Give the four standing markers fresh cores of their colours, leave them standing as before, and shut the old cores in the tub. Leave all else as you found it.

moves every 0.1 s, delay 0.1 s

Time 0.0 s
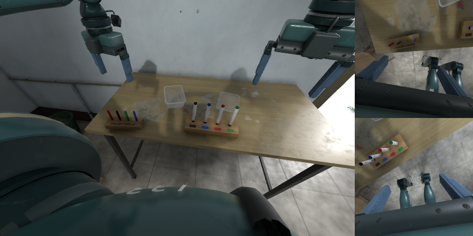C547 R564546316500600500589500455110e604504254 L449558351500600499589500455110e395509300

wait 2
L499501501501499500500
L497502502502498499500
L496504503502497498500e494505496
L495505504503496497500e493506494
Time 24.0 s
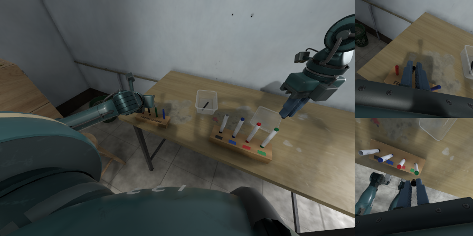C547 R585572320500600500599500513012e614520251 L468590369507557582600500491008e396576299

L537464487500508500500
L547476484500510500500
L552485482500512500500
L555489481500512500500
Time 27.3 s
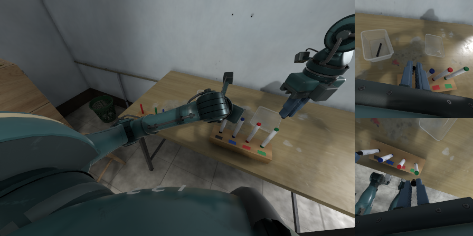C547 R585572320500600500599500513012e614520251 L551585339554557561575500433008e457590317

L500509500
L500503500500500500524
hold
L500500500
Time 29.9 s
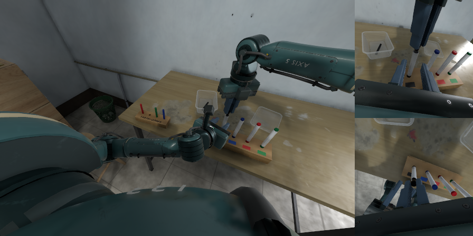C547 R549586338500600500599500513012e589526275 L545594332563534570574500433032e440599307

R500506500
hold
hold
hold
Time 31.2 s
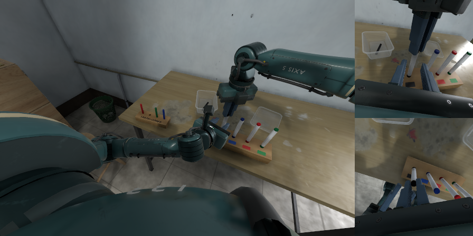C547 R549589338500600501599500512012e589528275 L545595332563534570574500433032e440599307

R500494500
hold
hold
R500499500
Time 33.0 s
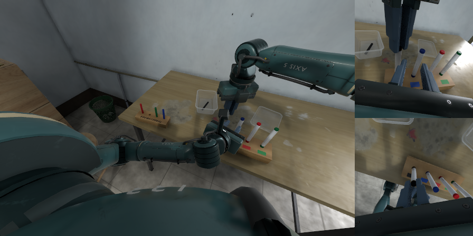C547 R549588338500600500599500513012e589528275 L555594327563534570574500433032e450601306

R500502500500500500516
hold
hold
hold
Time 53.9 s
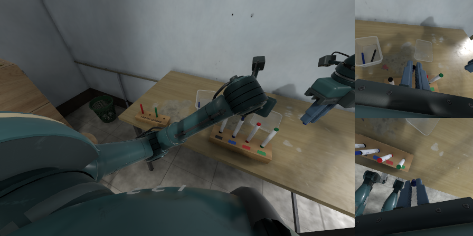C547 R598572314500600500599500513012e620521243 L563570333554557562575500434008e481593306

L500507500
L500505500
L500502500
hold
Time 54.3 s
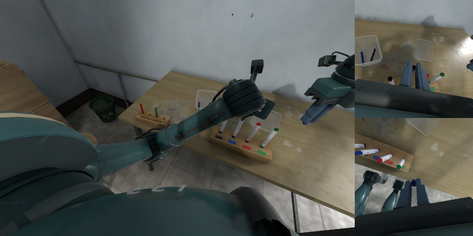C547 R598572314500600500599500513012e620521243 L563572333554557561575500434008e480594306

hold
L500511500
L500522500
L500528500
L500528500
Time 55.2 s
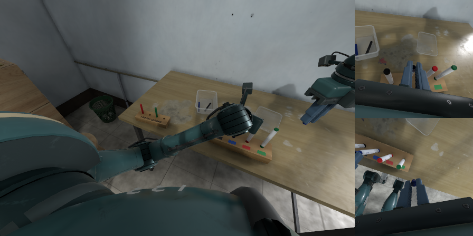C547 R598572314500600500599500513012e620521243 L563588333554557561575500434008e473601301

hold
hold
hold
R497500501 L499499500
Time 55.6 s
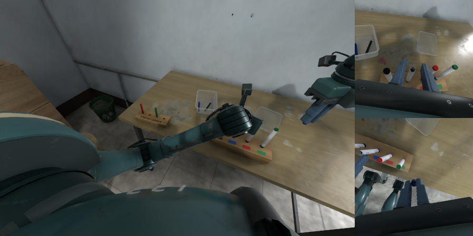C547 R598572314500600500599500513012e620521243 L563588333554557561575500434032e473601301

R485503507 L496496496504500496500
R471507514 L492493492509500492500
R462509519e482498526 L490494489511500491500
R459509521e479499528 L490497489511500491500
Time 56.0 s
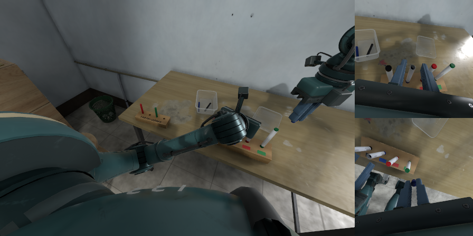C547 R589574318500600499599500513012e618521247 L561586330558548566575500434032e469603300

R458509521e477500528 L492509490509501492500
R459510521 L493520492505501495500
R462512520 L496522494502500498500e482506493
R466514517 L498517497
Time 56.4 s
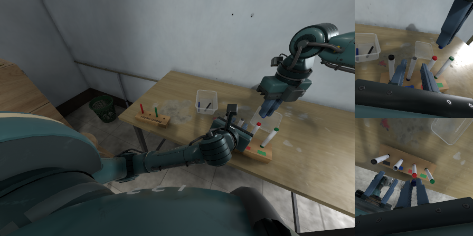C547 R572578327500600499599500513012e608521260 L557591326562535570575500433032e459608295

R474516512501500500500 L499510499
R483516508
R492511504
hold
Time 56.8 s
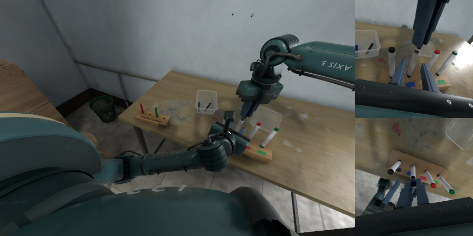C547 R562584332500600500599500512012e600524267 L557594326562535570575500434032e456609294

hold
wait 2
R501501500
R501503501
R500507501
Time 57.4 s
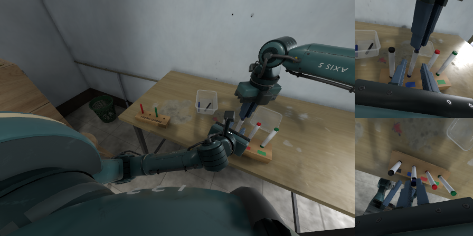C547 R562585332500600500599500513012e600525268 L557594326562535570575500434032e456609294

R500509500
R500506499
hold
R500500500
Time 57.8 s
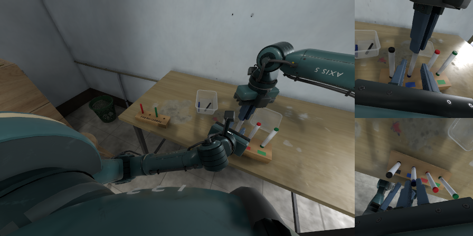C547 R562588332500600500599500513012e600527268 L557594326562535570575500434032e456609294

hold
R500501500
R500505500
R500509500
R500510500
R500513500
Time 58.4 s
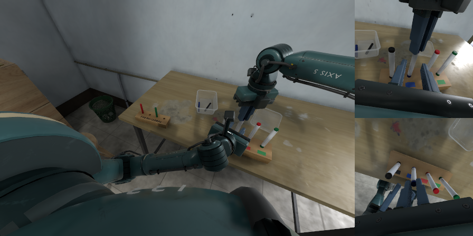C547 R562589333500600500599500512012e600527268 L557594326562535570575500434032e456609294

R500514499
R501512499
R501507499
R501502499
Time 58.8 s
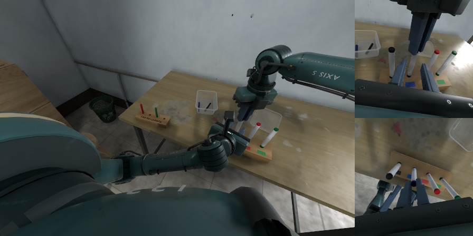C546 R562589333500600501599500512012e600528268 L557594326562534570575500434032e456609294

R501497499
R501494500
R500494500
hold
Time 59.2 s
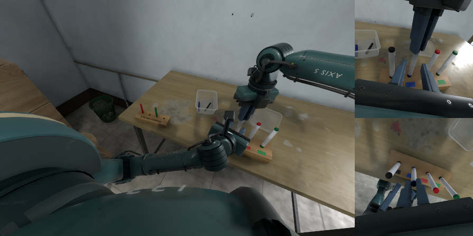C547 R562588332500600500599500513012e600527268 L557594326562535570575500434032e456609294

hold
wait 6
L503500499
L515500493
L528500486
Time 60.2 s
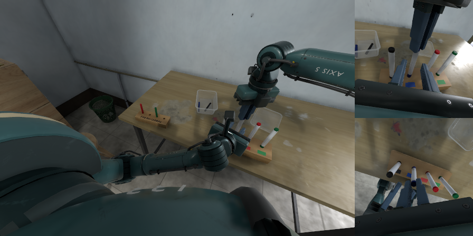C547 R562587332500600500599500513012e600527268 L557594326562535570575500434032e456609294

R501503500 L530500485
R500505500 L524500488
R500504500 L513500493501501500500
R500501500500500500516
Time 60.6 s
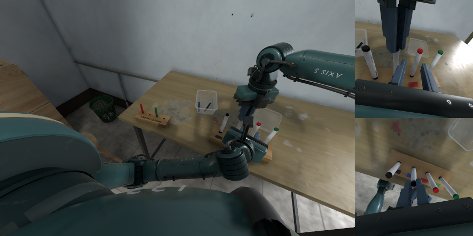C547 R562588332500600500599500512012e600527268 L568594320562535570575500434032e468609290

hold
hold
hold
R500498500
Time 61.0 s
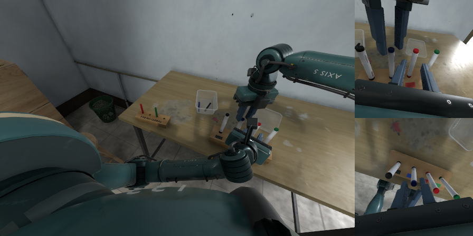C547 R562589332500600500599500512028e600527268 L570594320563534570574500433032e468609290

R503490499
R507482497
R519486491
R528495485
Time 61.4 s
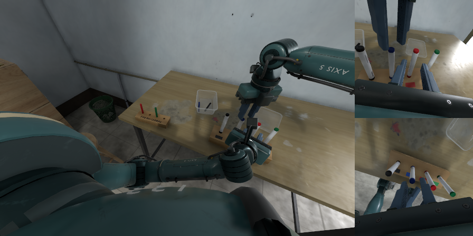C547 R563585332500600500599500512028e601525267 L569594320563534570574500433032e468609290

R527500486e519497482
R519500490e512495487
R509500495e505498495
hold
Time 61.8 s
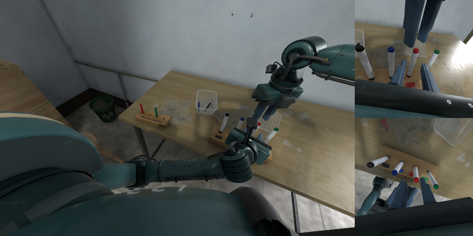C547 R574583326500600500599500512028e608524260 L569594320563534570574500433032e468609290

hold
hold
R500506500 L505503506
R500512500 L510506512
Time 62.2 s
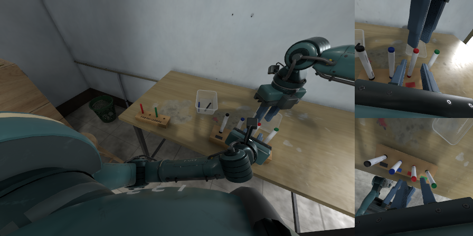C547 R574584326500600500599500512028e609524259 L570594320563534570574500433032e468609290

R500514500 L512507515499499500500
R500511500 L511506514e506495507
R500506500 L510505512
L508505509
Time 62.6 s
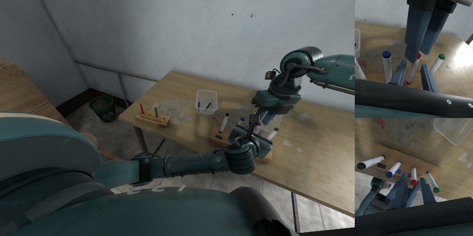C547 R574589326500600500599500512028e609526260 L575597326562535570575500434032e471607292

L505502505
hold
hold
R500500500500500500472 L500500500500500500468
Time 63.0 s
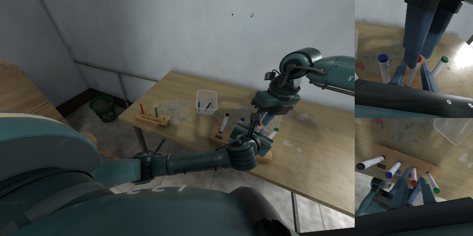C547 R574589326500600500599500512028e609527260 L576598328562535570575500434032e472606293

hold
hold
hold
hold
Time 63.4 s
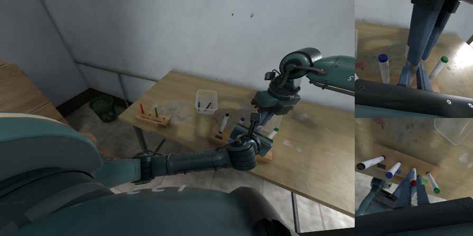C547 R574589326500600500599500513013e609527260 L576598328562535570575500434013e472606293

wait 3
R501497500
R501493500
R500489500 L499501500500500500500
R500486501
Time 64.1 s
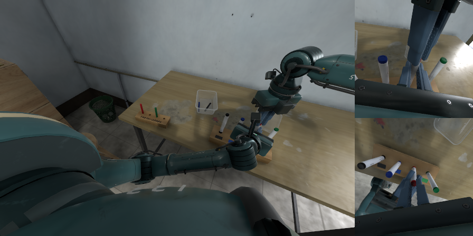C547 R574588326500600500599500513012e609526260 L577597327563534570575500433013e472606293

R500482501
R501483500
R500492500
hold
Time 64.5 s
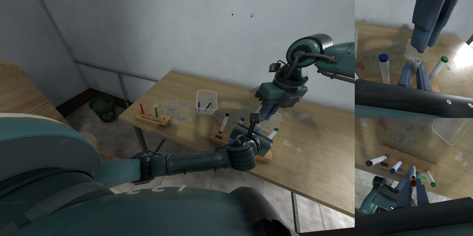C547 R574581326500600500599500512012e609524259 L576598328563534570575500434013e472606293

hold
hold
hold
R514496492
R529492485 L500498500
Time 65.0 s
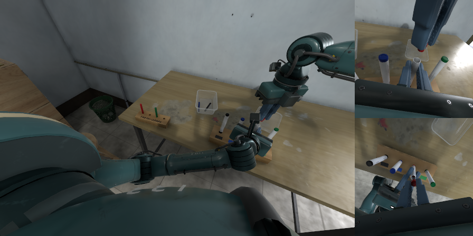C547 R576581325500600500599500513012e610523258 L576598327563534570575499434013e472606293

R538490481 L501483500
R539490480 L500466501
R540489480 L498456506501502503500
R540489481e515496473 L496457514503504506500e511481525
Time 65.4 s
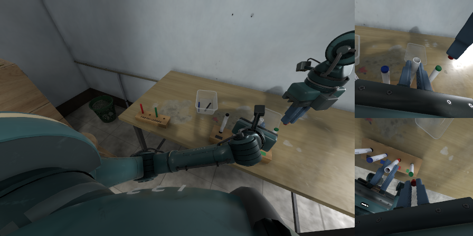C547 R593576317500600500599500513012e619523246 L576586329563535570574501433013e476603296

R537490482e513496475 L492471524504506511500e501479530
R534491483e511498477 L489489532505507514500e490481530
R527493486 L488502535506508516500
R520495490 L487506536506509516500
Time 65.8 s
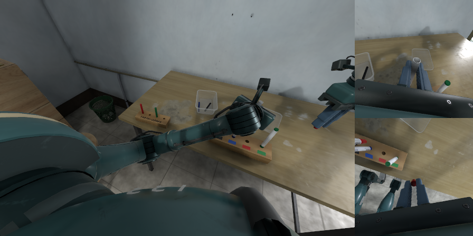C547 R606573310500600500599500513012e623522238 L573579339562541567566517427013e475597306

R510497495 L487507535506509516500
L487507536506508516500
R500500500 L488507536506508516500
L488507536506509516500
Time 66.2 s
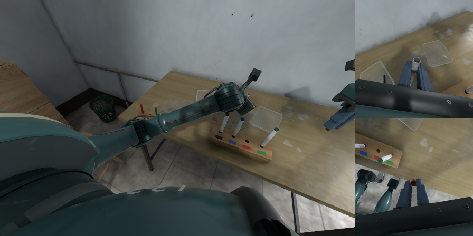C547 R610572308500600500599500513012e624522234 L567582354560549563550539422013e468589316

L487507535506509516500
L487507535506508516500
L487507535506508516500
L487508536506509516500
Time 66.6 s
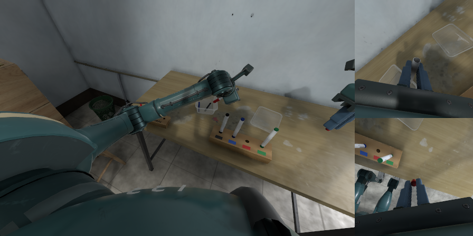C547 R610572308500600500599500512012e624522234 L562586371554559560525557422013e462579325

L486510536506509516500
L486512536506508516500
L487516535506508516500
L487520535507509517500
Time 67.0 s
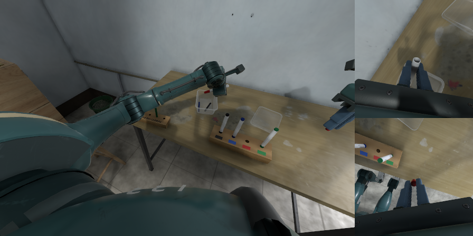C547 R610572308500600500599500512012e624522234 L556591387547565559501567426013e461572328

L486524535507509517500
L487525534506508515500
L489522529505507512500
L492517521505508512500
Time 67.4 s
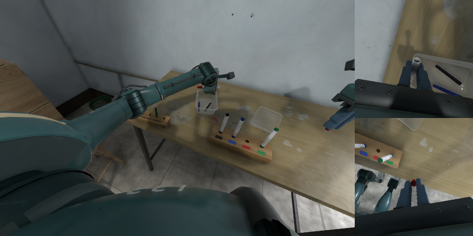C547 R610572308500600500599500512012e624522234 L551602401540570560476571433013e465568329

L496508511511519520500
L499502503517531528500
L500500500520537533500
L500500499521539534500
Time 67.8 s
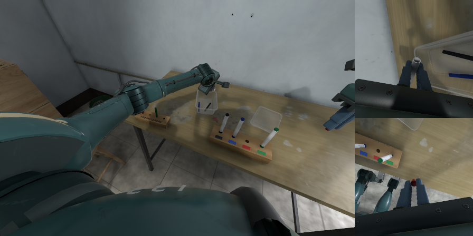C547 R610572308500600500599500513012e624522234 L550604404537570560437567460013e466565330

L500499500521540534500
L500500500520539534500
L500500500521539534500e499483505
L500501500521537532500
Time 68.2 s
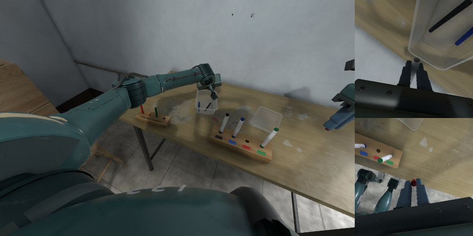C547 R610572308500600500599500512012e624522234 L550604404537570560407528524013e465560332

L499506500519523517500
L498513498516508501500
L499514498515501492500
L500509499515500491500
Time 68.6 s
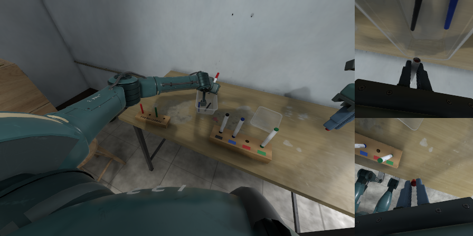C547 R610572308500600500599500513012e624522234 L549608404543558570415500552013e459561333

L501505499515500491500
L500503500514500491500
L500501500
L500500500503500498500
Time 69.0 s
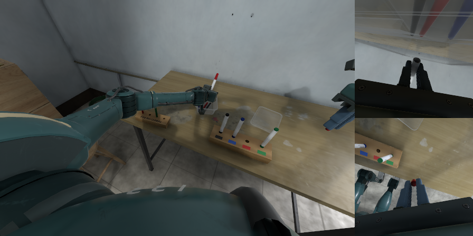C547 R610572308500600500599500513012e624522234 L549610403548540578415501553013e457569330

hold
hold
L501490502
L503480504
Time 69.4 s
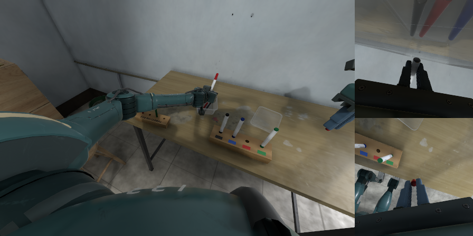C547 R610572308500600500599500512012e624522234 L549609403549539578415501553013e456570330

L503475505
L503476505
L503478505
L502481504498499497500
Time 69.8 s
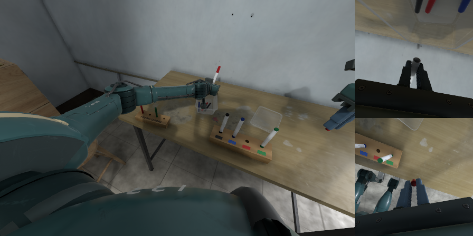C547 R610572308500600500599500512012e624522234 L551599405549539578415501553013e456565332

L501489502489491482500
L500497501479483466500
L500501500474479458500
L500500500474479456500
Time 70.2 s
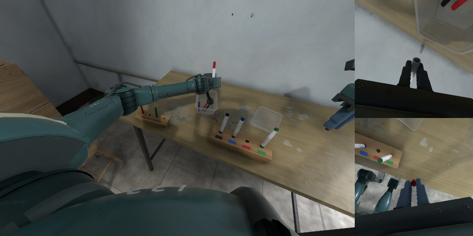C547 R610572308500600500599500513012e624522234 L551595406549539578414539534013e457566331

L500500500474478455500
L500501500474478456500
L500501500473478456500
L500500500473479456500
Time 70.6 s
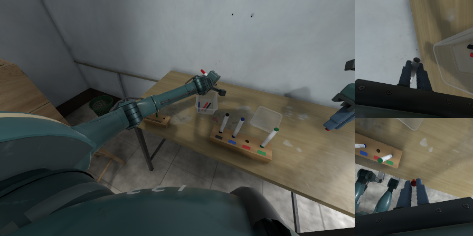C547 R610572308500600500599500513012e624522234 L551595406549539578455588484013e459577326

L500500500474479456500
L501499497475479458500
L505492486482486471500
L509483474489493483500
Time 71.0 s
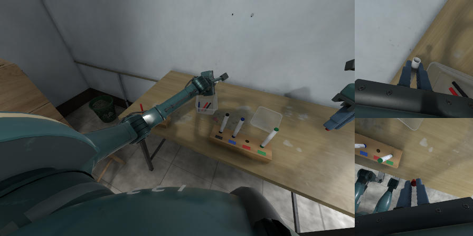C547 R610572308500600500599500512012e624522234 L551595405549539578522581446013e465587318

L512476463492496488500
L514475457492497488500
L517478453491497487500
L517483451490496486500
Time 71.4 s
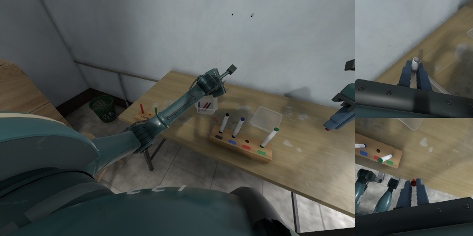C547 R610572308500600500599500512012e624522234 L556585389552539576540567438013e469593313

L518489449490496485500
L518493450491496485500
L518495450491496485500
L517496449490496485500
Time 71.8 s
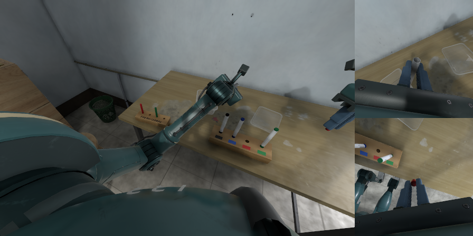C547 R610572308500600500599500512012e624522234 L563580368556538574557547433013e476600302

L517496449490496485500
L518496449490496485500e517510465
L517496450490496486500e509506477
L517497451490496486500e502503490
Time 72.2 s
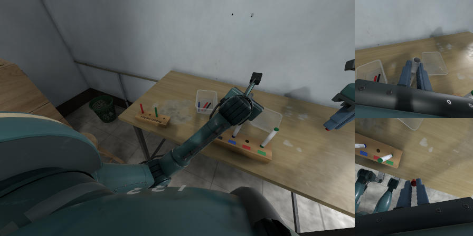C547 R610572308500600500599500512012e624522234 L571578346559536572569522431013e483605286

L515508456491497487500e493503499
L512520464493498489500e487505502
L507526479496499493500e486506500
L503524492e489506498
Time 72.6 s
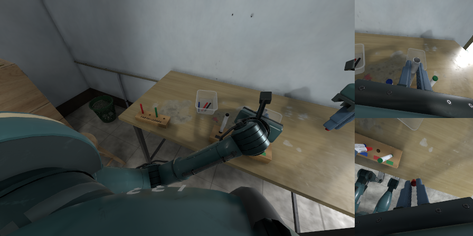C547 R610572308500600500599500513012e624522234 L576583328562534570575501433013e481607284

L501515499
L500505500
hold
hold
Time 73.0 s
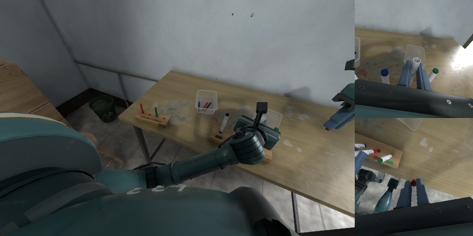C547 R610572308500600500599500512012e624522234 L576588327563534570575500433013e478609283

L500505500
L500511500
L500514500
L500515500
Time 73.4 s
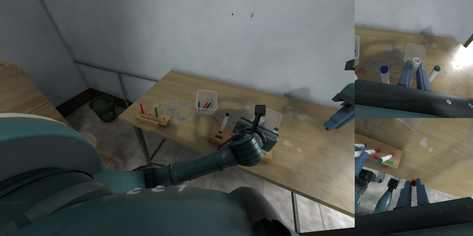C547 R610572308500600500599500512012e624522234 L576591327563534570575500433013e477609283

L500516500
L500516500
L500510500
hold
